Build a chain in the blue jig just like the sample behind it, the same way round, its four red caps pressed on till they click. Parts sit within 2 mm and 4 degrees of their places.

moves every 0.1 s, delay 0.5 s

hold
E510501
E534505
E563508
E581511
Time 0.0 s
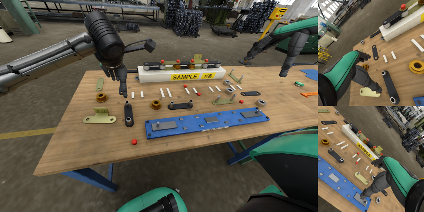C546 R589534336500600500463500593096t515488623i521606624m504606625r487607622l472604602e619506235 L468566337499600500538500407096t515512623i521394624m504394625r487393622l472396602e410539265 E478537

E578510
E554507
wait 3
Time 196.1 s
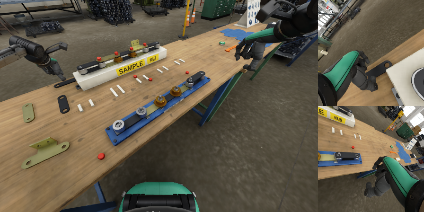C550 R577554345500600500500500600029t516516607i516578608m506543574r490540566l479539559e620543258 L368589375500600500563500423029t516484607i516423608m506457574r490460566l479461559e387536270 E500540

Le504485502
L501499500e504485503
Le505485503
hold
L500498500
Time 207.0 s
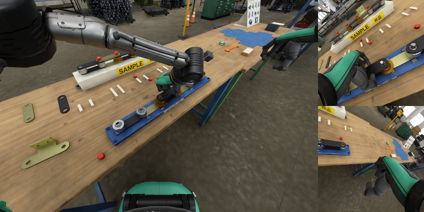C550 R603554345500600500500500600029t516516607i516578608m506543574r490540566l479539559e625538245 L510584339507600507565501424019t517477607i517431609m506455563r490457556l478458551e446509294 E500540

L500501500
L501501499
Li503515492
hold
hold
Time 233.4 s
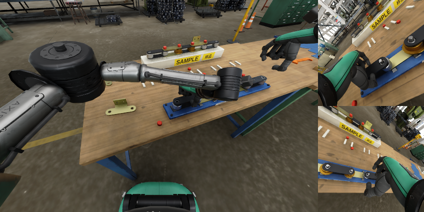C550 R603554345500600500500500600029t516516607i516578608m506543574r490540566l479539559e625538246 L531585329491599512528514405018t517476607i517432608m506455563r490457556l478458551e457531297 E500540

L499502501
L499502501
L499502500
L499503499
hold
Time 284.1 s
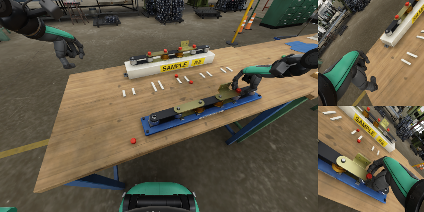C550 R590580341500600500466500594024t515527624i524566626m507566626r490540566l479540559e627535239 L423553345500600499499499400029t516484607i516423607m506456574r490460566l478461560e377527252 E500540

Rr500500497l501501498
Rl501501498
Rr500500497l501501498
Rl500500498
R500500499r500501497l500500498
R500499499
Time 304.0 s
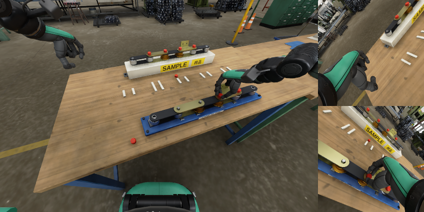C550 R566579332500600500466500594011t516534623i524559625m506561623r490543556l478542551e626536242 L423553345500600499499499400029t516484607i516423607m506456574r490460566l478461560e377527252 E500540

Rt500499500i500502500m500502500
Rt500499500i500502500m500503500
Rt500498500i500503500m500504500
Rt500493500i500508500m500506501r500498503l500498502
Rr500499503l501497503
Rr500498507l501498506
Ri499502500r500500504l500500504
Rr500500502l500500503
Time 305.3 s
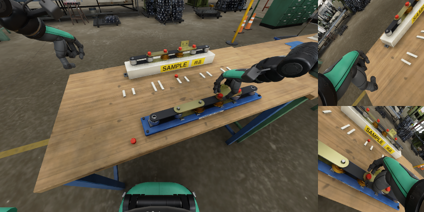C550 R566579332500600500466500594030t515525624i524570626m506569625r490541562l478540557e626536242 L423553345500600499499499400029t516484607i516423607m506456574r490460566l478461560e377527252 E500540

R500487500
R496480498500499500500r500499501
R489478494500496500500
R479483489500493499500
R468492484500489500500
R460501480499486500500e497500512
R455505477499485500500
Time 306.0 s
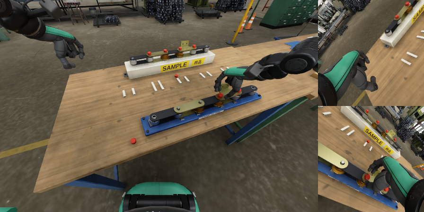C550 R565574332500600500466500594031t515524624i523570626m506570626r490541565l478539560e626535243 L423553345500600499499499400029t516484607i516423607m506456574r490460566l478461560e377527252 E500540

R452506476500484500500
R451507476500484500500
R451506476500484501500
R452506476500484501500
R452506476500484500500
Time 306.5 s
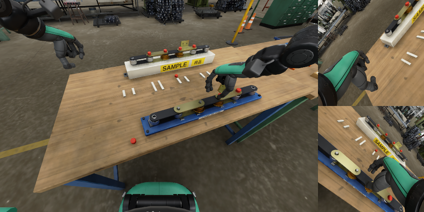C550 R551570325501600500450501586031t515524624i523570626m506570626r490540566l478539560e625535246 L423553345500600499499499400029t516484607i516423607m506456574r490460566l478461560e377526252 E500540

R452506476500484500500
R452506477500484500500e476508534
R452506476500483501500e472507533
R452505477500483501500e468508533
R452505476500484501500e464509532
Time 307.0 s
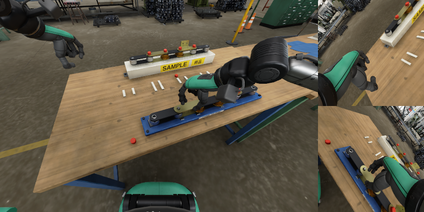C550 R525574312500600500427500568031t515524624i523570626m506570626r490540566l478539560e620539259 L423553345500600499499499400029t516484607i516423607m506456574r490460566l478461560e377527252 E500540

R452506476500485500500e461508531
R454506477500485500500
R459508480500486501500
R466512483500488501500
R477515488500492501500
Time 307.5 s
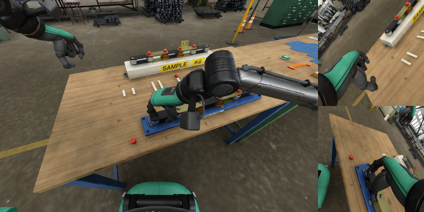C550 R499577299501600500410501543031t515524624i523570626m506570626r490540566l478539560e606544277 L423553345500600499499499400029t516484607i516423607m506456574r490460566l478461560e377526252 E500540

R488516494500496501500
R495512498
R499506499
R500501500500500500500
hold
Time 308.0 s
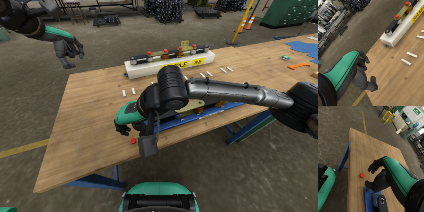C550 R478582289501600500402501519031t515524624i523570626m506570626r490540566l478539560e586549290 L423553345500600499499499400029t516484607i516423607m506456574r490460566l478461560e377527252 E500540

hold
R501500500
hold
hold
hold
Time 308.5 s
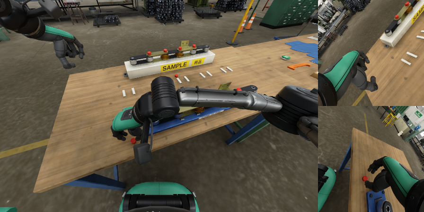C550 R476587288500600500401500517031t515524624i523570626m506570626r490540566l478539560e583552291 L423553345500600499499499400029t516484607i516423607m506456574r490460566l478461560e377527252 E500540

R501508500
R501517501
R501520501
R501517501
R501511500
hold
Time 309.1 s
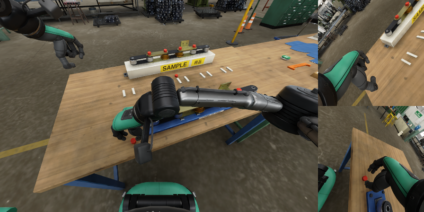C550 R476587288500600500401500517031t515524624i523570626m506570626r490540566l478539560e583552291 L423553345500600499499499400029t516484607i516423607m506456574r490460566l478461560e377527252 E500540

hold
Rt500502501i500496500m500497500
Rt500504501i500494500m500494500
Rt500504500i500494499
Rt500506500i500493500m500494500
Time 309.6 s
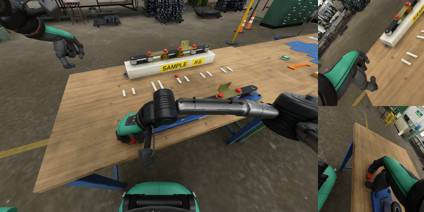C550 R476595288500600500401500517031t515524624i523570626m506570626r490540566l478539560e584556289 L423553345500600499499499400029t516484607i516423607m506456574r490460566l478461560e377527252 E500540

Rt500506500i500494500m500494500
Rt500505500m500494500
Rt500506500i500494500m500494500
Rt500502499i500494499m500499499
Rt500504499i500498499m500498499
Rt500509498i499498499m500496498r500500499l501500499
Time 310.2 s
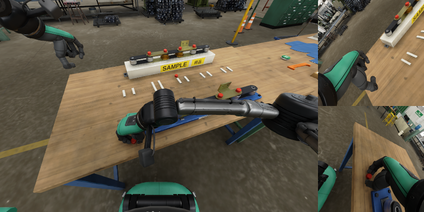C550 R477595288501600500401501517020t515528625i523562626m506563626r490540566l478539560e584556289 L423553345500600499499499400029t516484607i516423607m506456574r490460566l478461560e377527252 E500540

Rt501514497i499497499m500494498r500500497l501500497
Rt501515496i499495498
Ri499494498m499493497r500500497
Rr500500497l501501497
hold
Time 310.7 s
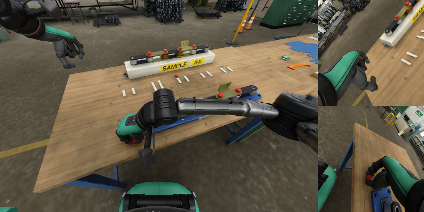C550 R477595288501600500401501517014t515529625i524557626m506559626r490540566l478539560e584556289 L423553345500600499499499400029t516484607i516423607m506456574r490460566l478461560e377527252 E500540

Rr500500497
Rr500500497l500500498
R500499500
R500495500
R500489500r500501498l500501498
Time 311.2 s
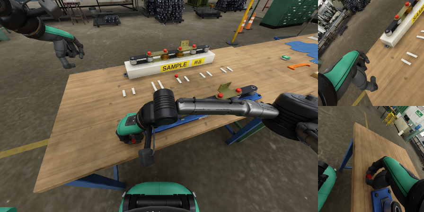C550 R477595288501600500401501517012t516532625i524558626m506559626r490540562l479539555e584556289 L423553345500600499499499400029t516484607i516423607m506456574r490460566l478461560e377527252 E500540

R500481499
R501474500e499485505
R509470505r499501499l500501499e507483502
R519469512e516483497
R532476520e528487489
R541483526i499493498r500502499e535490481
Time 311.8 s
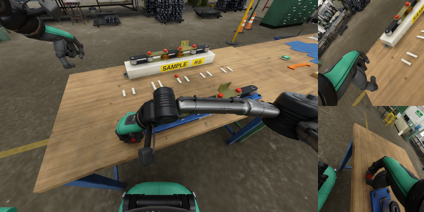C550 R477593288501600500401501517012t516532625i524558626m506559626r490540558l479540553e584555289 L423553345500600499499499400029t516484607i516423607m506456574r490460566l478461560e377527252 E500540

R546488529e537492476
R547489530
R546490529
R544491528
R539494525
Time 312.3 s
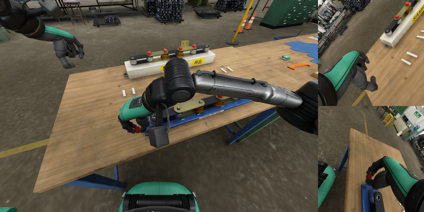C550 R484579293500600500402500517012t516532625i524558626m506559626r490541556l478541551e591547288 L423553345500600499499499400029t516484607i516423607m506456574r490460566l478461560e377527252 E500540

R532497521
R522504514
R512510507
R504509503
R501503501
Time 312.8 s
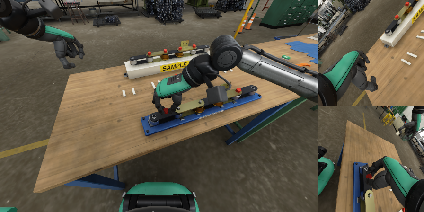C550 R508573308500600500401500517012t516532625i524557626m506559626r490543556l478541551e608544275 L423553345500600499499499400029t516484607i516423607m506456574r490460566l478461560e377527252 E500540

hold
hold
hold
R501503500
R501505500
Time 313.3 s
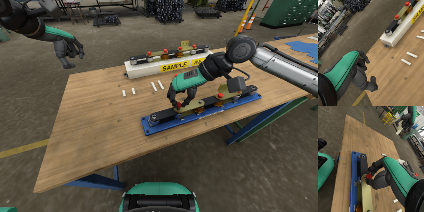C550 R518575315500600500401500517012t516532625i524557626m506559626r490543556l478541551e612544270 L423553345500600499499499400029t516484607i516423607m506456574r490460566l478461560e377527252 E500540

R501506500
R500506500
R500506500
R500506500
hold
R500501500500500501500
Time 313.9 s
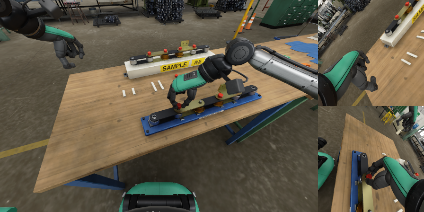C550 R519577315500600500401500517012t516532625i524557626m506559626r490543556l478541551e612545270 L423553345500600499499499400029t516484607i516423607m506456574r490460566l478461560e377527252 E500540

hold
Rt500512496i498493497
hold
hold
Rt500506499i499497499m500497499
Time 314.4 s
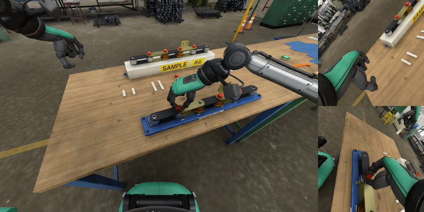C550 R519579315500600500401500517011t516532625i524557626m506559626r490543556l478541551e612546270 L423553345500600499499499400029t516484607i516423607m506456574r490460566l478461560e377527252 E500540

Rt501500500i500500501m500501500
Rt500499500i500501500
Rt500499500i500502500m500502500
Rt500498500m500502500
Rt500498500i500503500m500503500
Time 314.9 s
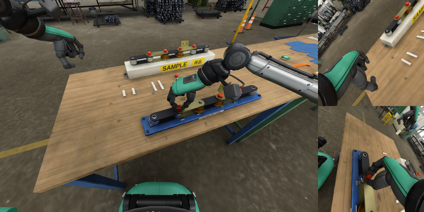C550 R519579315499600500401499517012t515531624i524557625m506559626r490543556l478541551e612546269 L423553345500600499499499400029t516484607i516423607m506456574r490460566l478461560e377527252 E500540

Rt500493500i500511500m500508500r500498504l500500502
Rm500508500r500499504l500499503
Rt500496500r500498507l501498506
Ri500502500r500500504l500499503
Rt500501500r500500504
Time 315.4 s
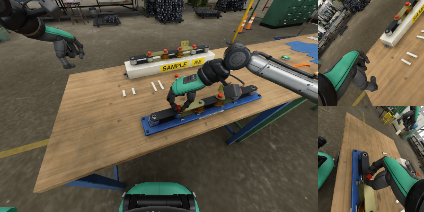C550 R519579315499600500401499517017t515529625i524560626m506562626r490543556l478541551e612546269 L423553345500600499499499400029t516484607i516423607m506456574r490460566l478461560e377527252 E500540

Rr500500502l500500502
Rr500500502
hold
Rr500499501l500500502
Rr500499501
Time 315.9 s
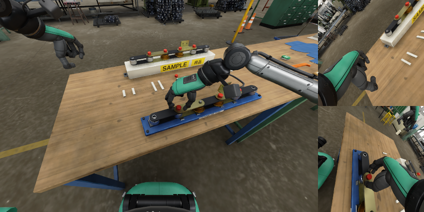C550 R519579315499600500401499517032t515523625i524570626m506570626r490541563l478540556e612546269 L423553345500600499499499400029t516484607i516423607m506456574r490460566l478461560e377527252 E500540

hold
R500496500r500500501l501500501
R501489500500500499500
R497487501501500499500
R490491502
R486497502e492497511
R486503502
R490507501
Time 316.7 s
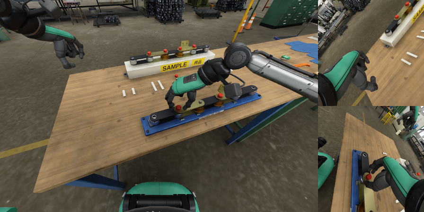C550 R519578315499600500401500517031t515524625i524570626m506570626r490540566l478540559e612546269 L423553345500600499499499400029t516484607i516423607m506456574r490460566l478461560e377527252 E500540

R496510500
R499510500t500501499
R500509500
hold
Rt501502500
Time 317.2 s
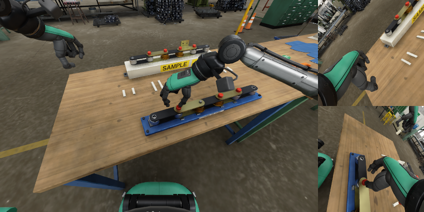C550 R514576316500600501401500517031t515524625i524570626m506570626r490541566l479540560e609544274 L423553345500600499499499400029t516484607i516423607m506456574r490460566l478461560e377527252 E500540

Rt501503500
R500505500
R500500500t500503501
R503496500t501504501
R507495499
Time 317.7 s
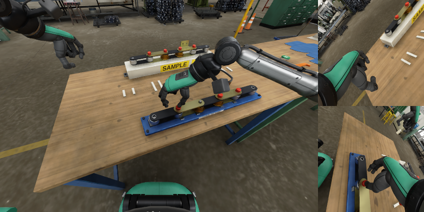C550 R513577317501600501402501517033t515522624i524570626m506570626r490541566l479540560e608545275 L423553345500600499499499400029t516484607i516423607m506456574r490460566l478461560e377527253 E500540

R511496497t500501500
R514498496t500498500
R512502498
R508508499
R503512500
R501512500
